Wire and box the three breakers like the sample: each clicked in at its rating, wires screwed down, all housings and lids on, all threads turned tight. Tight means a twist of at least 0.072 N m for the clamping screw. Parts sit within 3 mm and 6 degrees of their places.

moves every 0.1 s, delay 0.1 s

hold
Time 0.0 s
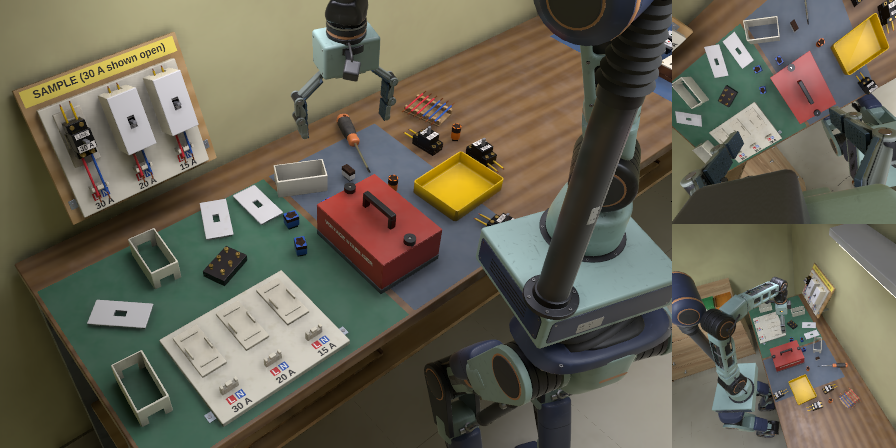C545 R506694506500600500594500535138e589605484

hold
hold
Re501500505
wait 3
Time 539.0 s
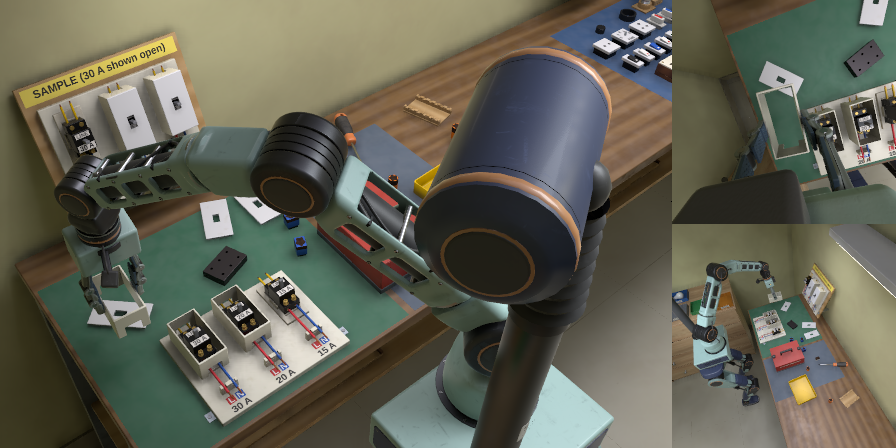C545 R411736447491599514582500557056e492631407

R530499511500499500500
R542499515
R553499519499499500500
R561499523499499500500
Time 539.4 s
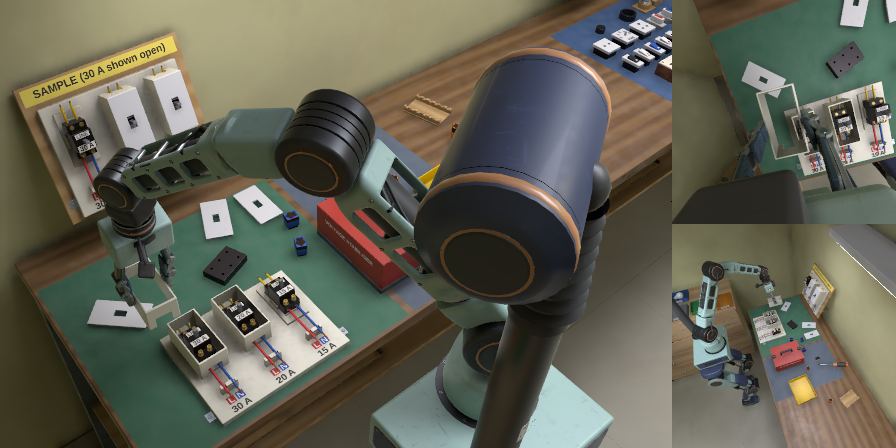C545 R425736452490599514581500558056e499624409

R564500524500499500500
R564500523500498499500
R564501522
R561502522500499499500
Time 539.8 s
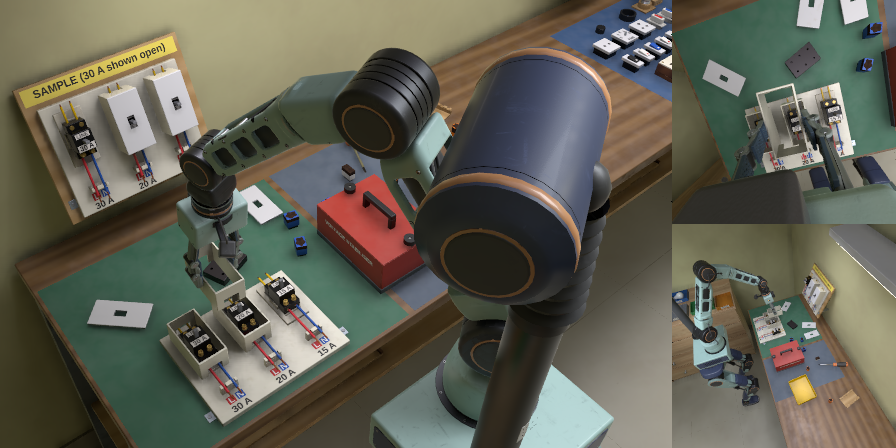C545 R457736463489598513580501560056e519612413

R554507520500499499500
R544513516500499499500
R529522511
R517528506
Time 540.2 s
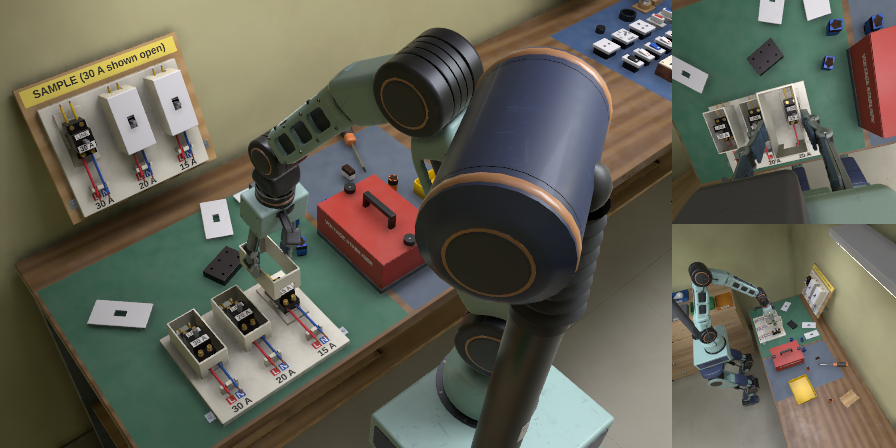C545 R475740470489599513579501561056e526609416

R507530503
R502527501
R500519500
R500512499
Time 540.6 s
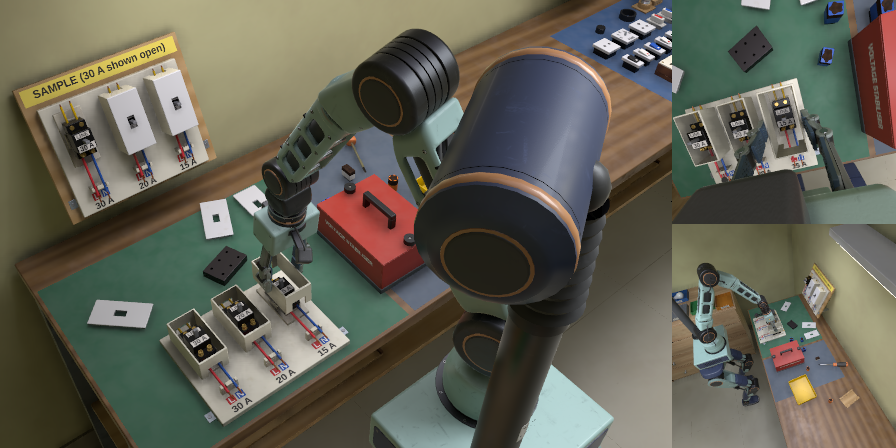C545 R478752471490599513579500561056e521613422

R500506499
hold
hold
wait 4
R499502501500499501500
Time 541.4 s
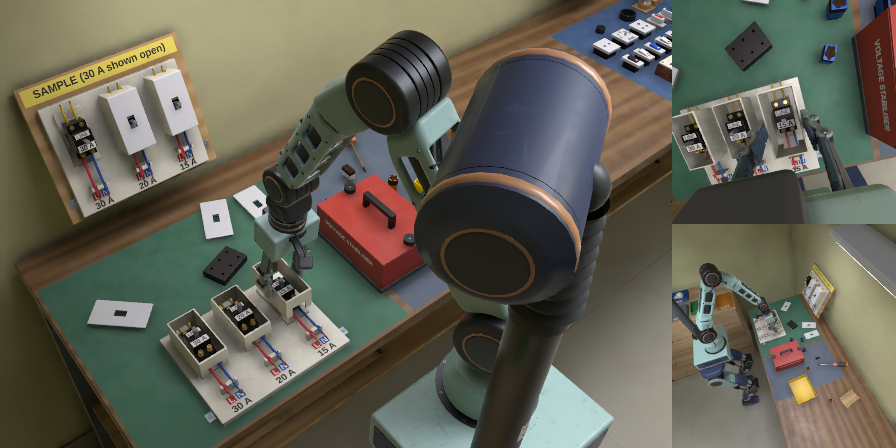C545 R478754471490599513579500561056e519614423

R499506502
R500510502500499500500
R499513501
R499513500
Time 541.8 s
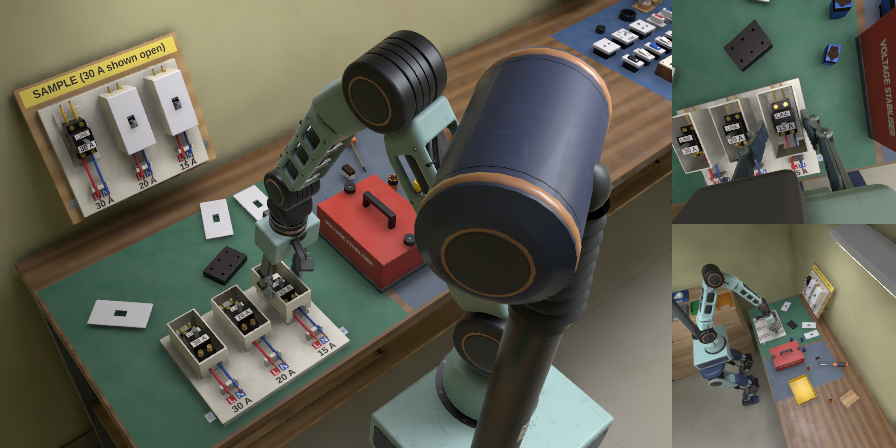C545 R477758472489599513578500562056e517616426

R500511500
R501509500
R500509500
R500511500
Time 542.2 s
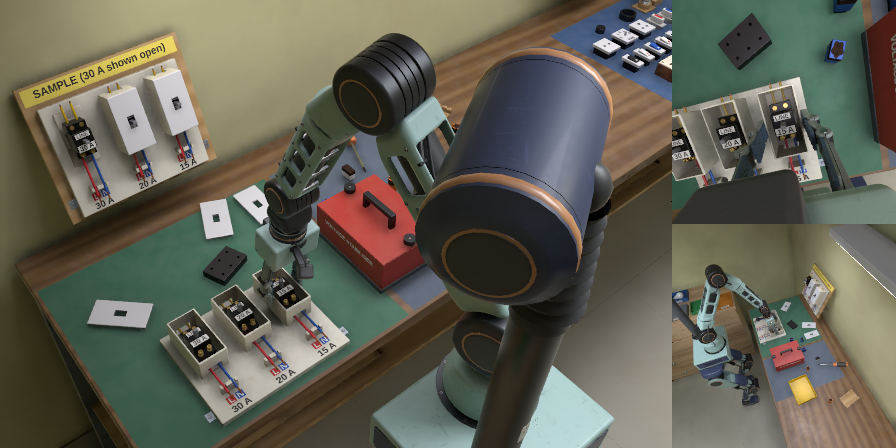C545 R477761472489598514578500563056e516618428

R500515500
R500517500
R499518501
hold
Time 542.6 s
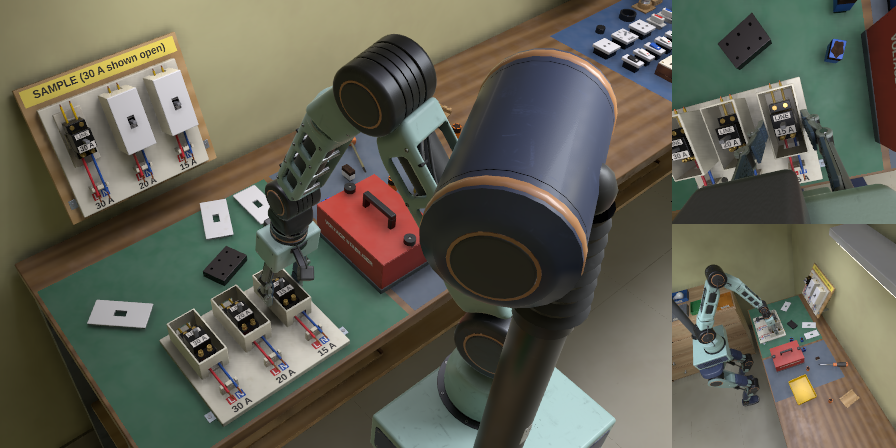C545 R478762472489598514578500562057e515618428

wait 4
R499516501
R499513501
R499508501
R499503501
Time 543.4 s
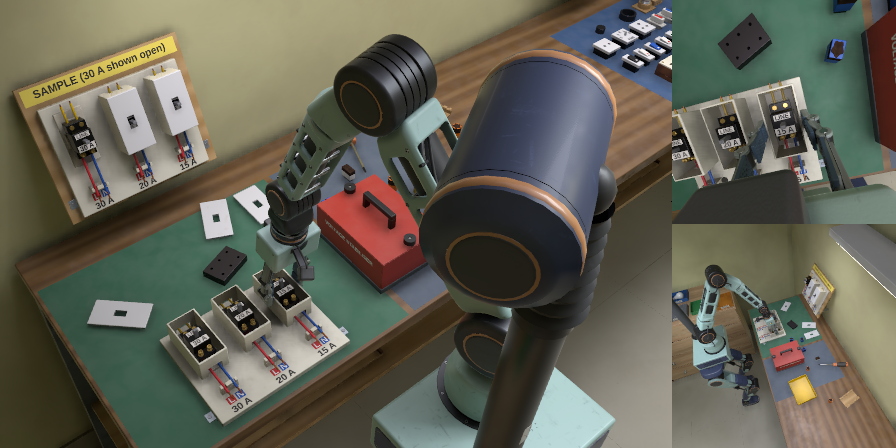C545 R478762472488598514578500562056e515618428

R499500501
R499498501
R499497501
hold
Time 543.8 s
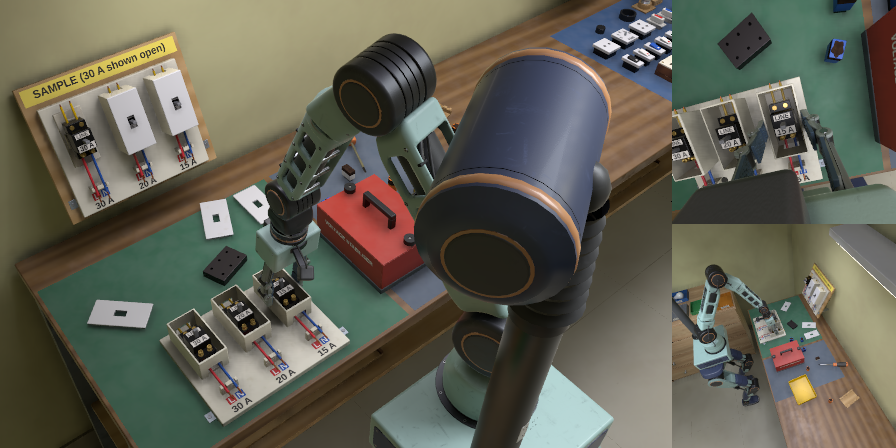C545 R478762472489598514578500562056e516618427

hold
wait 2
R499497501500500500513
hold
hold
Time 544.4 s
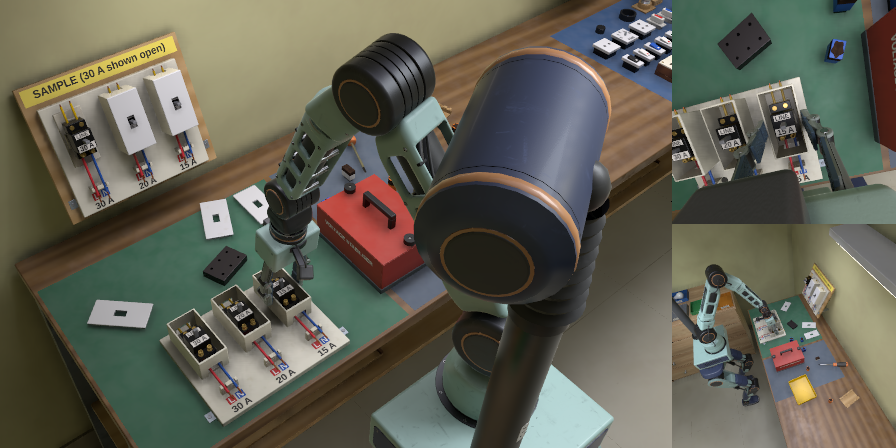C545 R477761472489598514578500562066e516618427

hold
hold
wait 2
R501498499
R501493499
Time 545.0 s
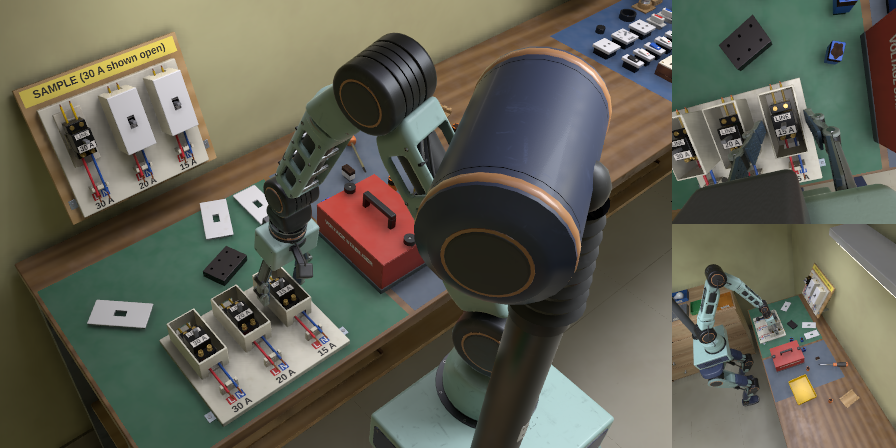C545 R477760472489598514578500562070e516617427

R501484500
R501477502
R499472512499500499500
R496471525497500498504
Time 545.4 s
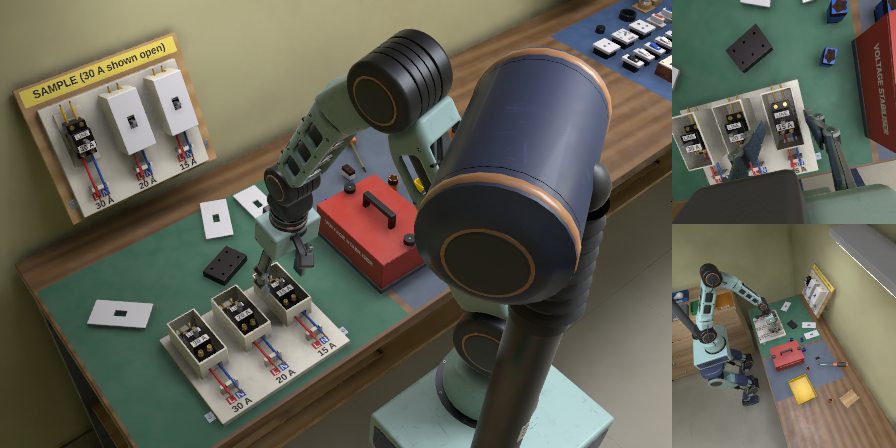C545 R478753473489598514578500562070e520614424

R492477541496500497500
R489485554495500496500e485518527
R487491564494501495500e477528537
R487497566495501495500e477536543
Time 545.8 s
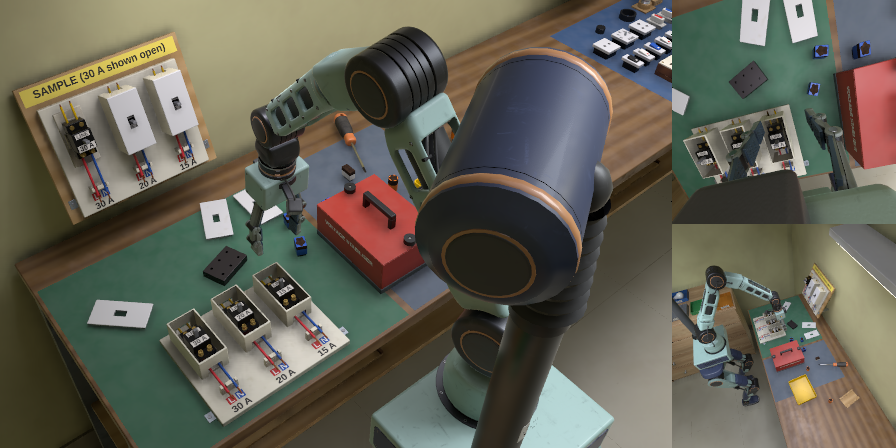C545 R474744492494600507578500562074e519617430

R487504569496500496500e479544547
R487511566497500498500e482550547
R487519562499500499500
R488524555500500500500
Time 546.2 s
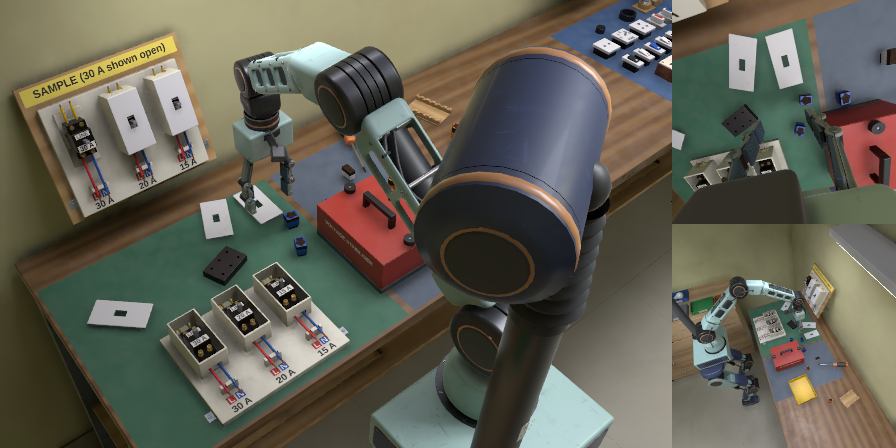C545 R469746521500600500579500562074e510636450

R491527543
R493525530
R495519516
R497512507
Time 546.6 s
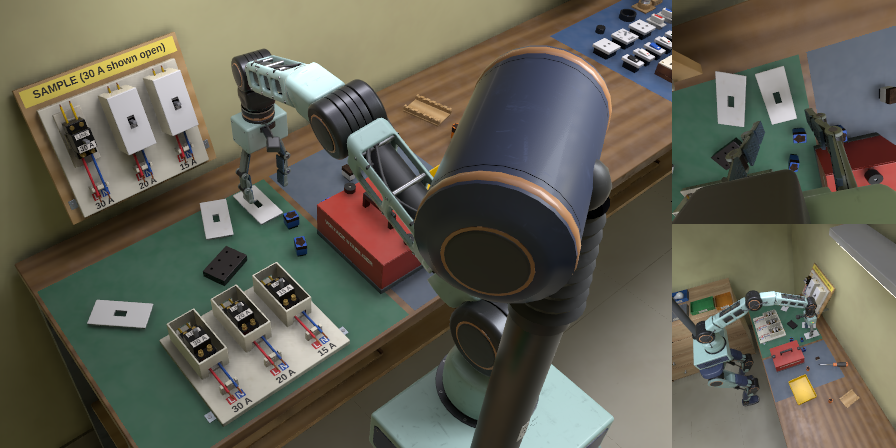C545 R465758537501600499579500562074e507661466

R498505502
R499501500
hold
hold
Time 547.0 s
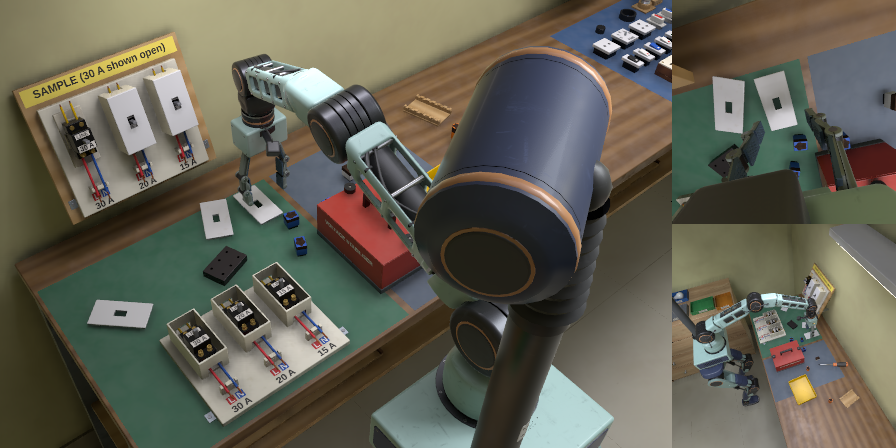C545 R465759538500600500579500562074e506662466

hold
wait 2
R498499498
R497500496
R497510496
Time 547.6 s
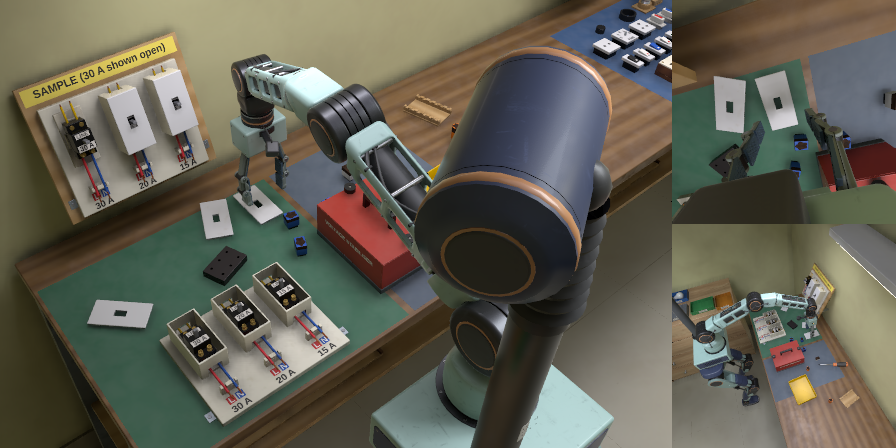C545 R464759537500600500579500562074e506661465

R498521497
R499524499
R500519500
R500512501
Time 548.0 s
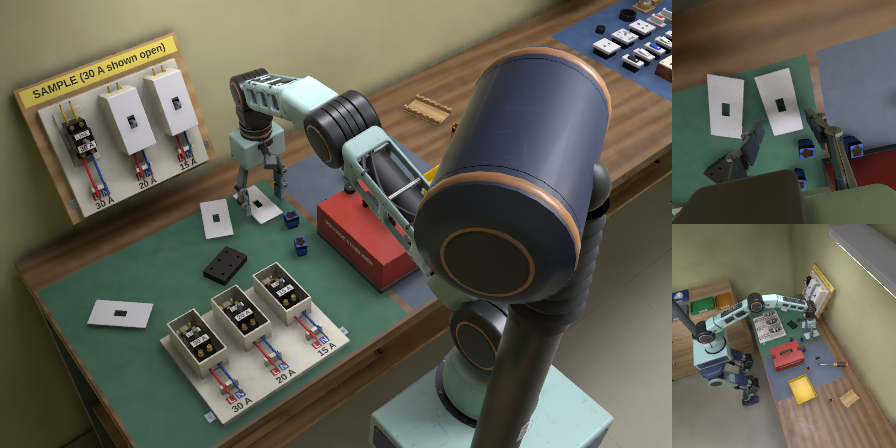C545 R464767536500600500579500562074e505664466

R500508500
hold
hold
hold
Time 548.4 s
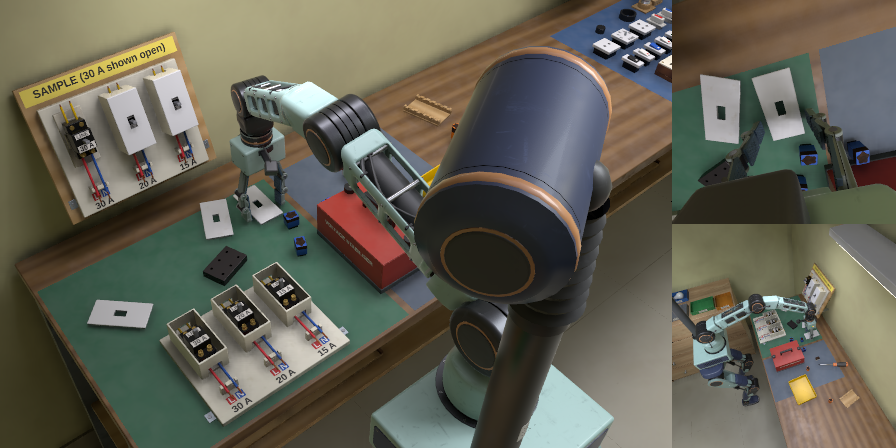C545 R464770536500600500579500562074e505666466

R500500500500500500460
R500500500500500500460
R501500500500500500460
R501500500500500500460
R500500500500500500490
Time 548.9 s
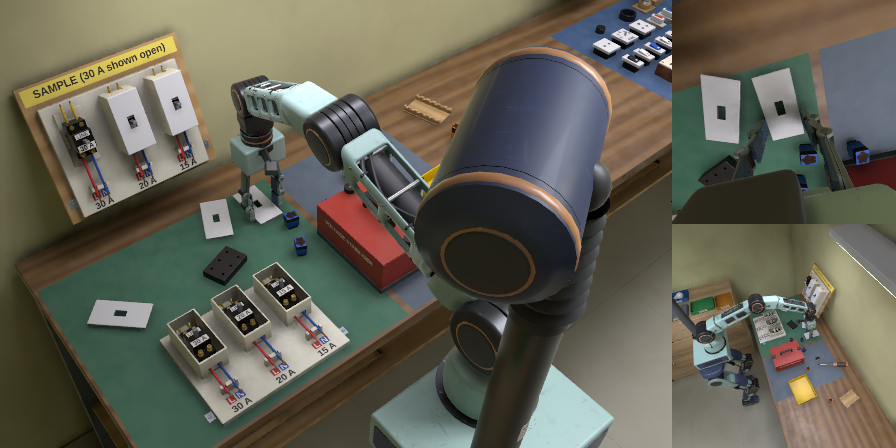C545 R464770536500600500579500562057e505666466

R500500500500500500490
R500500500500500500490
hold
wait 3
R500497500
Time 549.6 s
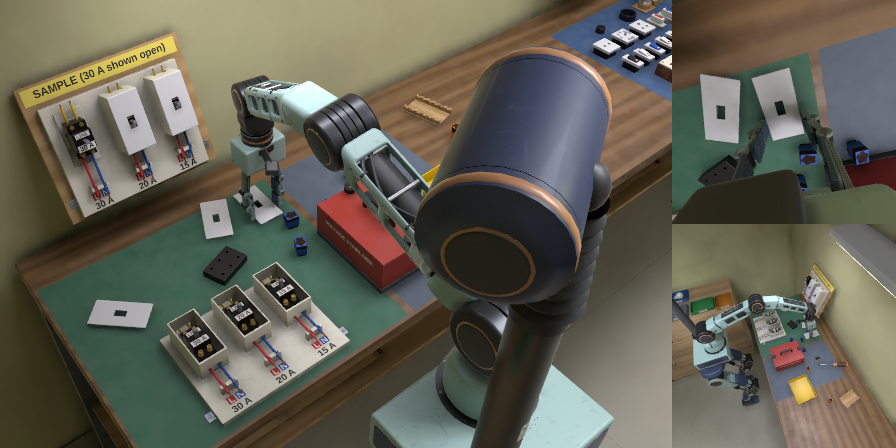C545 R464770536500600500579500562057e505666466

R500493500
R500485500
R500476500
R500464500
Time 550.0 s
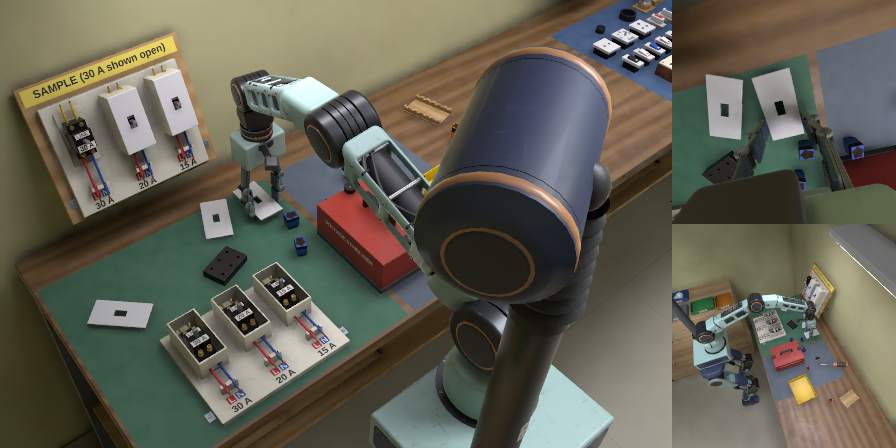C545 R464765536500600500579500562057e505664466

R500457499
R502454492
R504454483
R507459469
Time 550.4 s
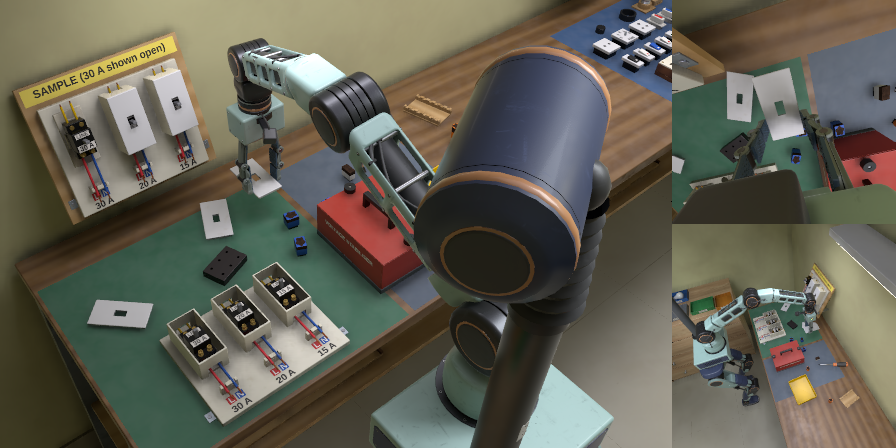C545 R464747534500600500579500562057e507654462

R510466457
R513474447
R515482441
R515492437
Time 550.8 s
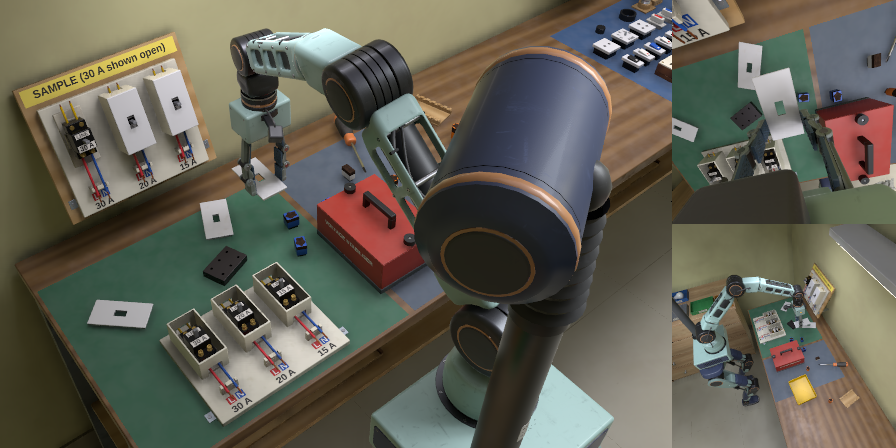C545 R470732511499600501579500562057e514627443

R515499435
R515507436
R515514438
R514522445499500500500
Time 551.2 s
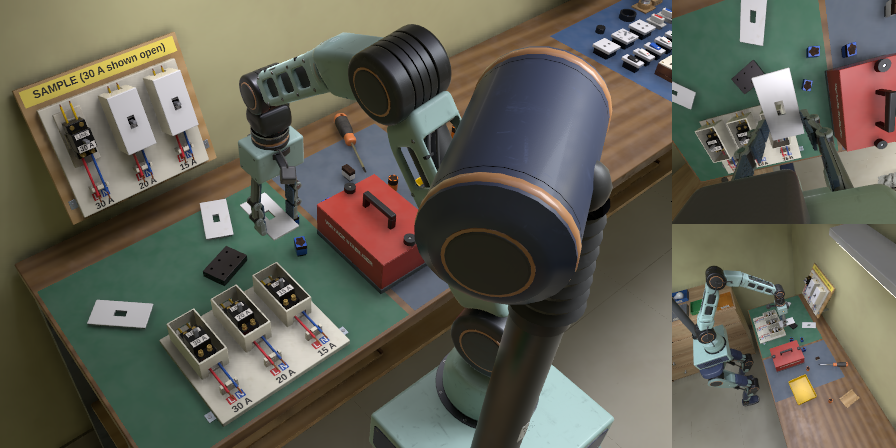C545 R476734487499600501579500562057e520617430

R511527454
R508527467
R505524480
R502518491
